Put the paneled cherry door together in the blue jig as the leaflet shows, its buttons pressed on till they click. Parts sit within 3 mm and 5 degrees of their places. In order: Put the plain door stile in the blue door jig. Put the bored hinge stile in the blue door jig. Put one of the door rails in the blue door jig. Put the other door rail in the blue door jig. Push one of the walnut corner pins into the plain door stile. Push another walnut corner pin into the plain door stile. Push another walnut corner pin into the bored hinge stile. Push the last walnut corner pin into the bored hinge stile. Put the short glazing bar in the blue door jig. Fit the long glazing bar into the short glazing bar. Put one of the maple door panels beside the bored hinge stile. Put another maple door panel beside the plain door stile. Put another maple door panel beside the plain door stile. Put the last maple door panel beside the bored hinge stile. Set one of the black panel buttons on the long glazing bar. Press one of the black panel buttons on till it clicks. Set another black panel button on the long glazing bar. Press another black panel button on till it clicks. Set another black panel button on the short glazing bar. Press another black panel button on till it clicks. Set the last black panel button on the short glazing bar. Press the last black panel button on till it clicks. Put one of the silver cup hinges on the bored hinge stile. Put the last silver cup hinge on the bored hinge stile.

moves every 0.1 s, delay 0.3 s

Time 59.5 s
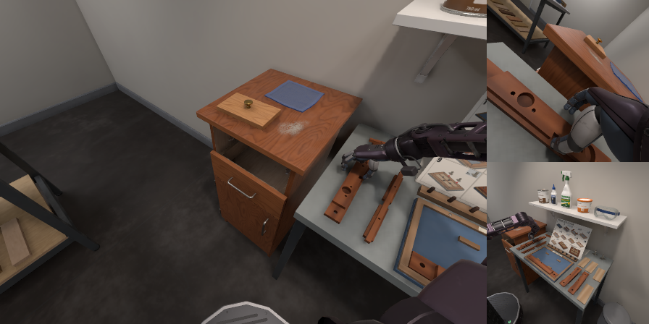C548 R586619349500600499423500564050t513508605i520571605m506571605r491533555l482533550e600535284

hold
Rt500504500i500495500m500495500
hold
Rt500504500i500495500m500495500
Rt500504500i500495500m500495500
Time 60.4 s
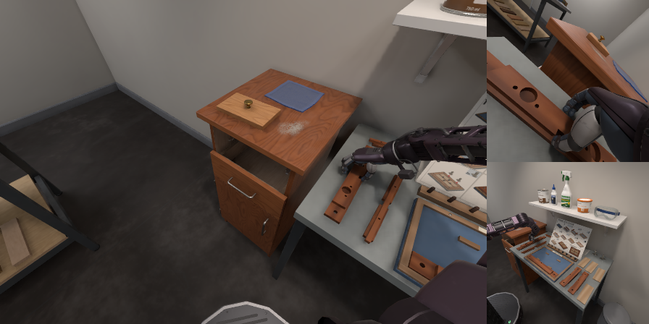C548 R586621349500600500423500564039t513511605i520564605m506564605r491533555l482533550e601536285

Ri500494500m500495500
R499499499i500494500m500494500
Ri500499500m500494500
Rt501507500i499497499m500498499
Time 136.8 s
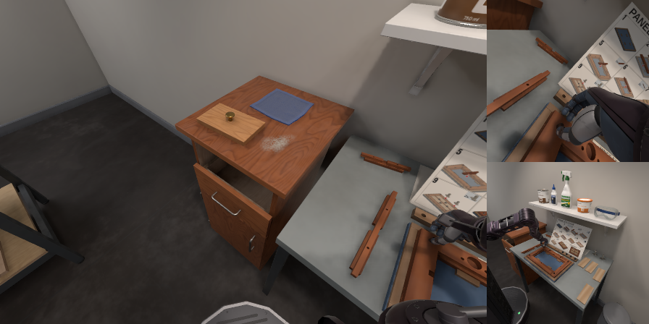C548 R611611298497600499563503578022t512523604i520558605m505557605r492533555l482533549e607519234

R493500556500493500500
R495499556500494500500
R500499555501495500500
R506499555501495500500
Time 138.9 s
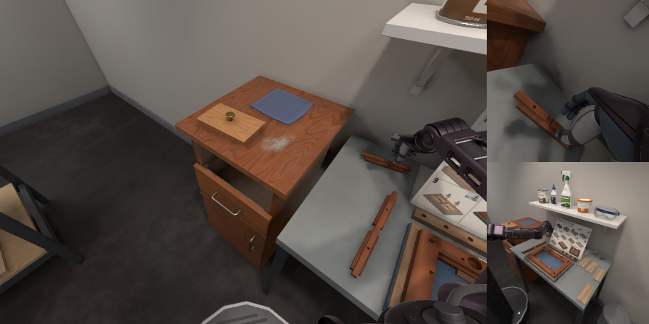C548 R623617361500600500548500588024t512521604i520558605m505558605r492533555l482533549e606567274

hold
hold
Rt500505500i500495500m500495500
hold
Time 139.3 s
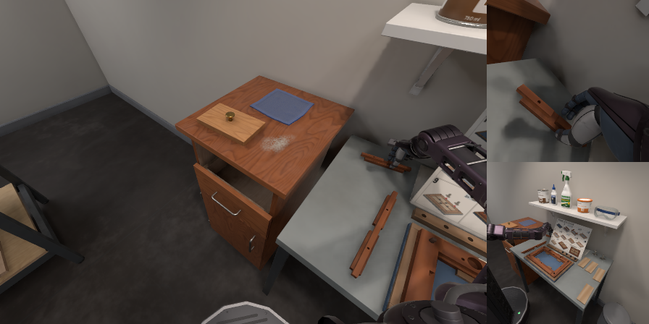C548 R623621361500600500548501588024t512521604i520558605m505558605r492533555l482533549e606568274

Rt500505500i500495500m500494500
Rt500504500i500495500m500494500
Rt500504500i500495500m500494500
Rt500499500i500494500m500499500
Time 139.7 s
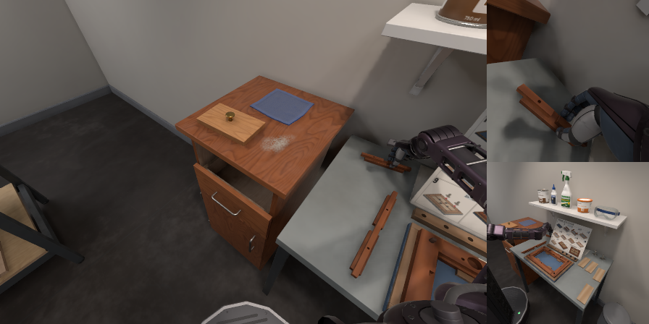C548 R623621361500600500548500588015t513526604i520553605m505553606r492533555l482533549e606568274

Ri500494500m500500499
Rt500503500i500498500m500497499
Rt501509498i499499499m500495498
Rt501514496i499497498m500493498r500500498l501500498
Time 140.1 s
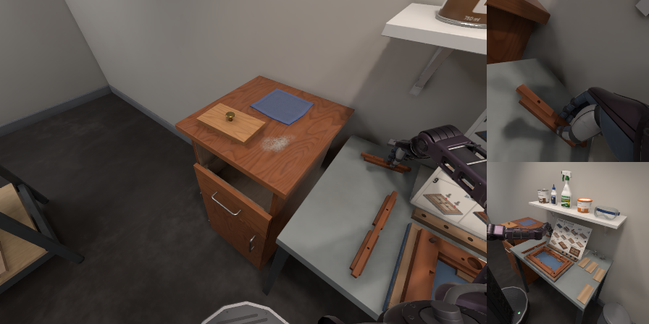C548 R623621361500600500548500588011t513525605i520548606m505551606r492533555l482533549e606568274

Rt501514496i499496498
Ri499494498m499494498r500500497
Rl500500498
R499498500r500500498
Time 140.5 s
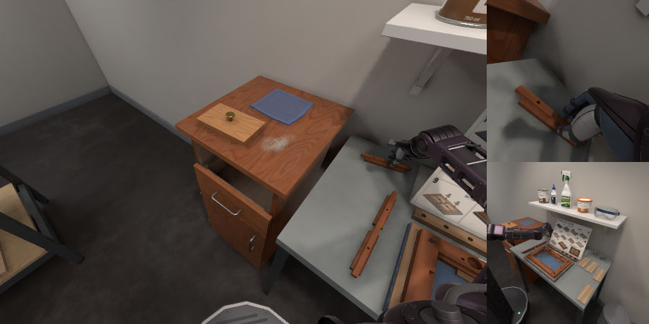C548 R623621361500600500548500588008t513528605i520548606m506549605r492533554l482533548e606568274

R499495500r500500498l500500498
R499488500
R498480498r500500498l500501498
R492470492501496500500
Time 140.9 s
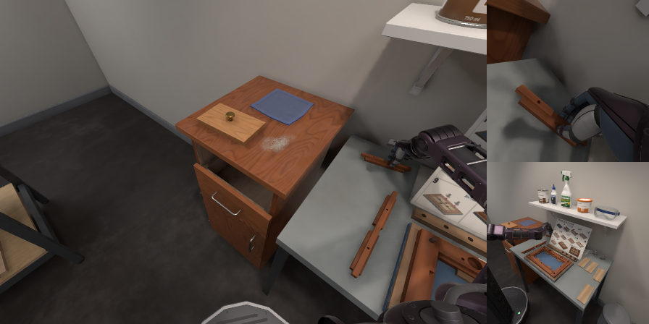C548 R623620361500600499548501588007t512528605i520548606m505548606r492533551l482533546e606568274

R486464486501492500500
R478466478500487500500r499501499l500501499
R472473472500483500500
R468482468499481500500
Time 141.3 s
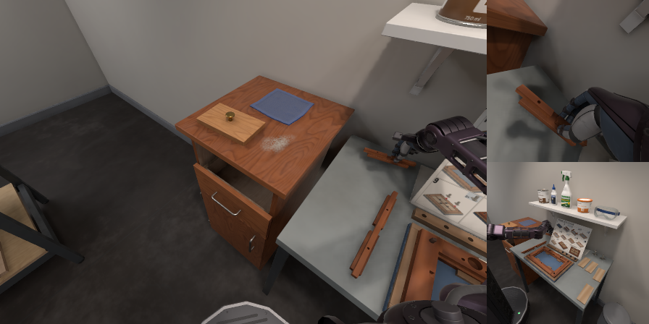C548 R620610359500600500544499590007t512528605i520548606m505548606r492533549l482534544e609562270

R467488467499480501500r500501499l500500499
R467493468499480501500
R467495468500480501500
R467497467500481501500
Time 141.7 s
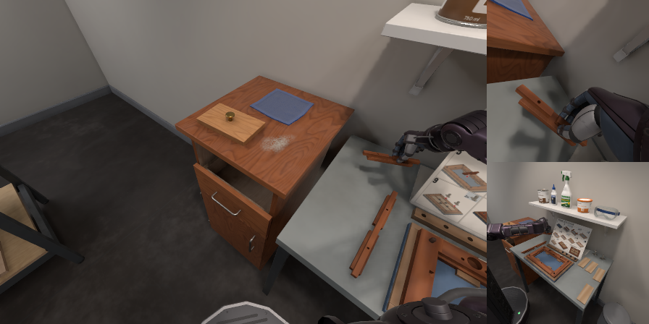C548 R611603349501600500525500597007t512528605i520548606m505548606r491534548l482535544e612548262

R467498468500481501500
R466500468499480501500r500501499
R467500468499480500500
R470500471500482500500
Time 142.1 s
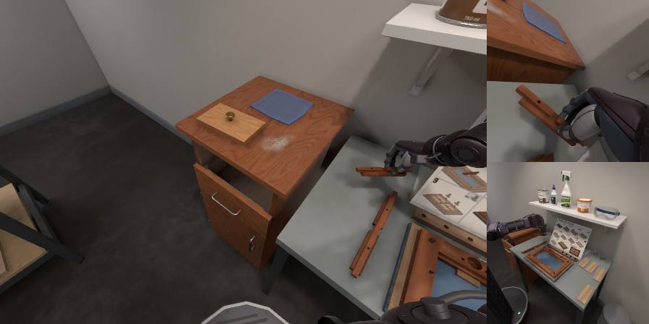C548 R597601335500600500496500600007t512528605i520548606m505548606r492535548l482535543e611530252

R474500475500485500500
R480500482500489501500
R486500488500493501500
R492500494500496500500
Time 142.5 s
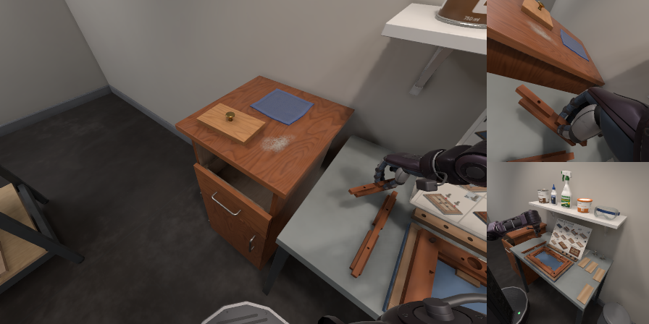C548 R586601324501600500472500596007t512528605i520548606m505548606r492536547l482535543e610523247

hold
R498500500499499500500
hold
hold
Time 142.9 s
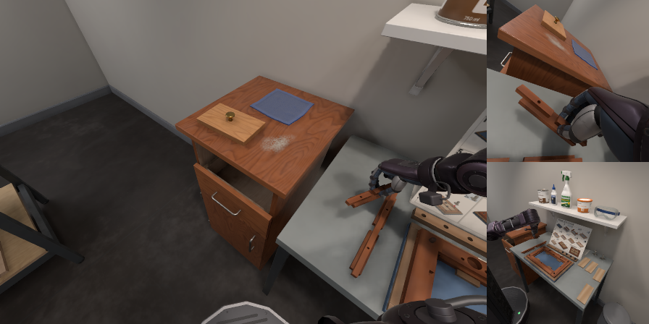C548 R583601321500600500465500594007t512528605i520548606m505548606r492536547l482535543e609522245

hold
hold
hold
R498500501
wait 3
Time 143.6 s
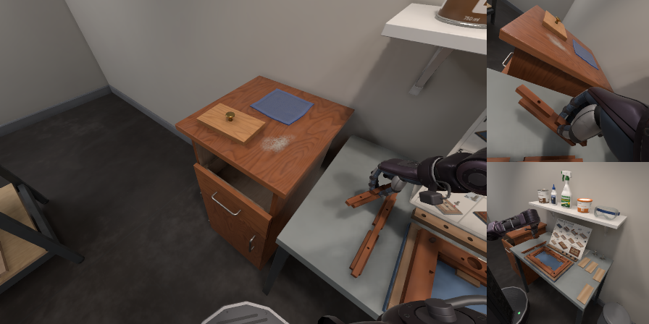C548 R582601321500600500465500594007t512528605i520548606m505548606r492536547l482535543e609523246

B497498496
Rt502511496i498493497m500494497 B489493484
B477487467
B465481451
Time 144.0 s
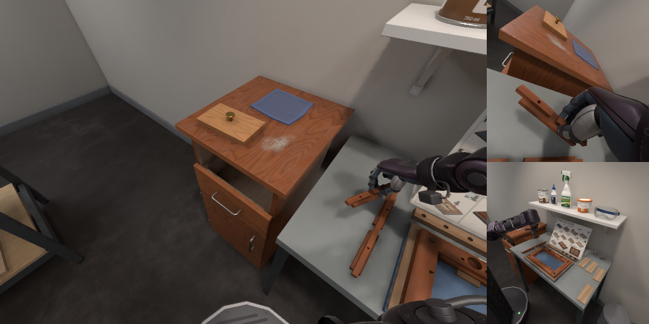C548 R582601321500600499465501594007t512528605i520548606m505548606r492536547l482535543e610523245

R502499495 B457477440
B452474434
B453475434
B458478441
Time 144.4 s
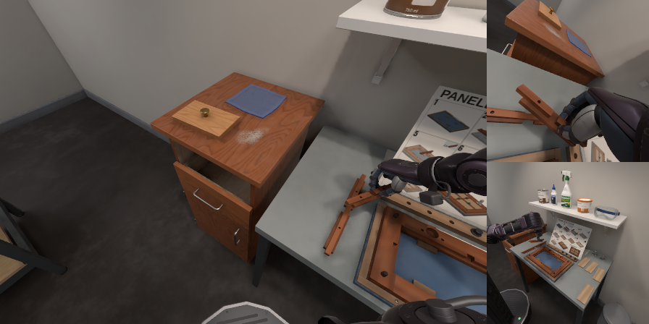C548 R583601321500600499465500594007t513527604i520547605m505548605r492536547l482535543e609523245

B465481451
B476486465
B489493483
hold
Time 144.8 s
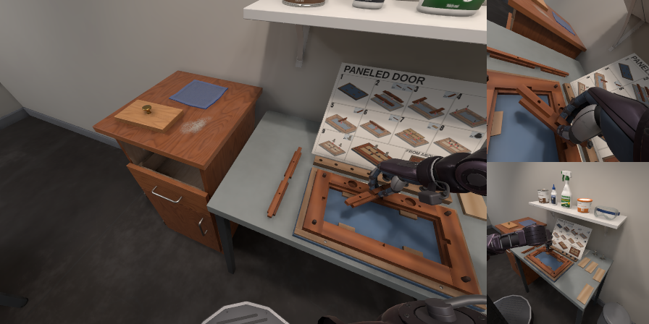C548 R582601321500600500465500594007t513527604i520547605m505548605r492536547l482535543e609523246

hold
hold
Rt501511497i499494498m500495498
hold
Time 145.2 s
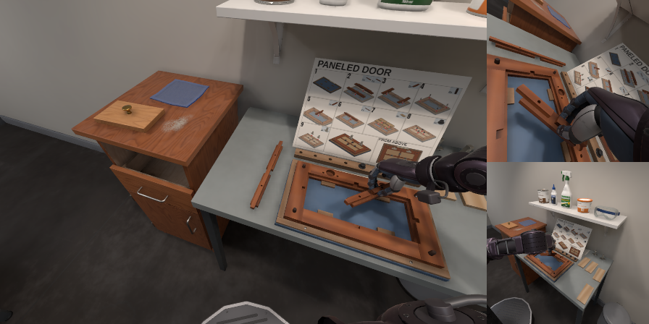C548 R582601321500600499465501594007t513527604i520547605m505548605r492536547l482535543e610523246

hold
hold
R498502501500494500500
R497505502500488500500
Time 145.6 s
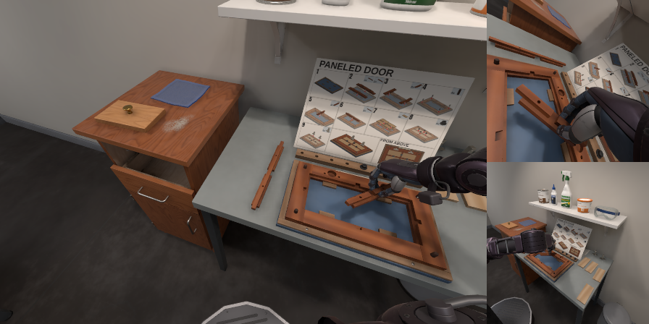C548 R582601321500600500465500594007t513527604i520547605m506548605r492536547l482535543e609523246

R497507503500483500500
R496509504500481500500
R495509504500479500500
R495509504500479500500
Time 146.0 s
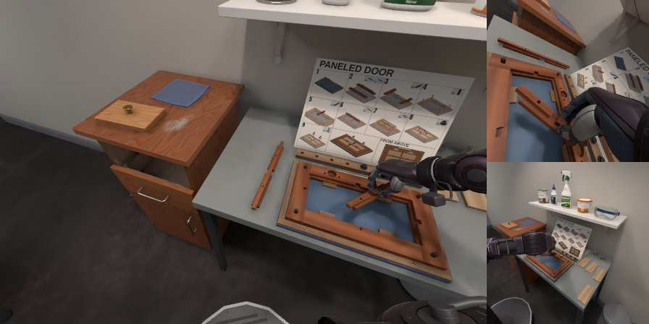C548 R582603322500600500453500588007t513527604i520547605m506548605r492536547l482535543e611527246

R495508504500479500500
R496508504500479499500
R496509504500479499500
R496510504500479500500
